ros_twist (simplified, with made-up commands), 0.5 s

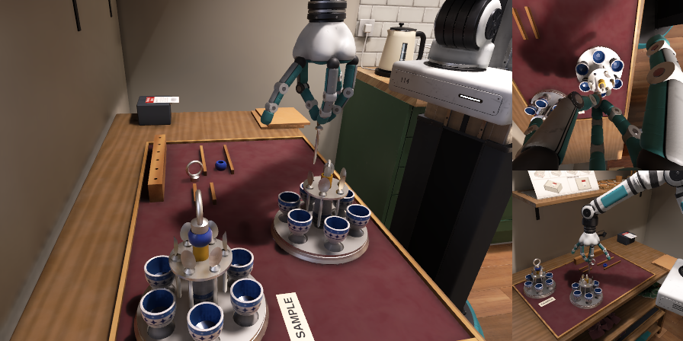R 561 122 246, -3 7 -100, -29 95 8, 4, tips 0 -9 146, 101 -33 138, 7 8 147, -7 8 148, -101 -33 138. Base. Camera 937 601 431, -42 -79 -45, -89 45 4

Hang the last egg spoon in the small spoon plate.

twist: {linear: {x: 0.003, y: 0.002, z: -0.056}, angular: {x: 0.00, y: 0.00, z: 0.00}}
gripper: {position: 0.000}
thumb: {thumb_x: 0.000, thumb_y: 0.000, thumb_z: 0.000}
index: {index_x: 0.000, index_y: 0.000, index_z: 0.000}
middle: {middle_x: 0.000, middle_y: 0.000, middle_z: 0.000}
ring: {ring_x: 0.000, ring_y: 0.000, ring_z: 0.000}
little: {little_x: 0.000, little_y: 0.000, little_z: 0.000}
cmd_vel: {linear: {x: 0.000, y: 0.000}, angular: {z: 0.000}}
